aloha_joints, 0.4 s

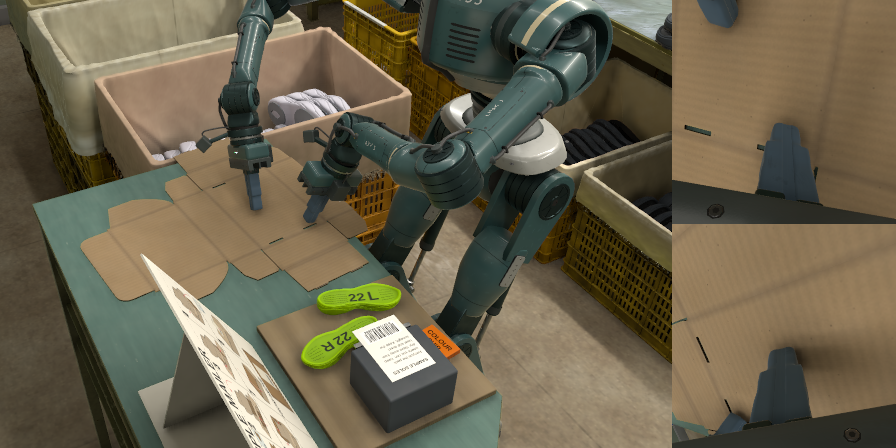R joints 67 42 -93 95 85 -47 50, 469 -99 16, 10 47 -88, 0 -88 -47, 0. L joints 73 19 -108 110 43 -68 14, 391 -13 16, 35 -18 -92, -94 -3 -35, 0. Torso joints 414. Base. Camera 972 1055 966, -40 -67 -62, -87 50 2
[1.271, 0.331, -1.877, 1.913, 0.750, -1.183, 0.245, 0.00, 1.162, 0.734, -1.622, 1.650, 1.478, -0.825, 0.876, 0.00, 0.414, 0.000, 0.000, 0.000]

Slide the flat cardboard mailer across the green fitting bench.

[1.291, 0.347, -1.910, 1.904, 0.781, -1.106, 0.158, 0.00, 1.147, 0.757, -1.642, 1.706, 1.383, -0.806, 1.039, 0.00, 0.412, 0.000, 0.000, 0.000]
